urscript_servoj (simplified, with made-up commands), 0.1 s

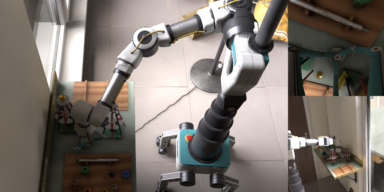R joints 80 -13 -108 52 90 -71 72, 616 181 -6, 0 0 -100, 100 -9 0, 17, tips 0 -10 166, 15 8 167, -15 8 167. Torso joints 363. Base. Camera 421 857 1493, -3 -53 -84, -100 -5 6
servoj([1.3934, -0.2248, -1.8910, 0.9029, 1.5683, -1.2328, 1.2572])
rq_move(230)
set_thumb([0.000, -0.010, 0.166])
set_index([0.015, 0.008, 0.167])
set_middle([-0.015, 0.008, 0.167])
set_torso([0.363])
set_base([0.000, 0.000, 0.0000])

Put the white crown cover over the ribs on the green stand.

servoj([1.4384, -0.2189, -1.8580, 0.9358, 1.5825, -1.2754, 1.2713])
rq_move(252)
set_thumb([0.000, -0.008, 0.164])
set_index([0.009, 0.006, 0.164])
set_middle([-0.009, 0.005, 0.164])
